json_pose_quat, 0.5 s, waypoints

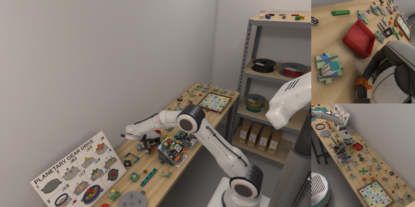R 668 -82 9, -17 -2 -98, 16 -99 -1, 3, tips 24 48 154, 26 83 156, 9 61 96, -14 57 86, -30 57 77. Base. Camera 0 631 1004, 54 -65 -54, -80 -60 -8
{"arm": {"position": [0.668, -0.082, 0.009], "rotation": [0.004, 0.993, 0.078, -0.088], "gripper": 0.003, "thumb": [0.024, 0.048, 0.154], "index": [0.026, 0.083, 0.156], "middle": [0.009, 0.061, 0.096], "ring": [-0.014, 0.057, 0.086], "little": [-0.030, 0.057, 0.077]}, "base": [0.000, 0.000, 0.000]}

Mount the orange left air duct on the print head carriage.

{"arm": {"position": [0.668, -0.082, 0.033], "gripper": 0.000, "thumb": [0.025, 0.052, 0.153], "index": [0.027, 0.077, 0.154], "middle": [0.009, 0.063, 0.090], "ring": [-0.015, 0.060, 0.080], "little": [-0.031, 0.059, 0.072]}}
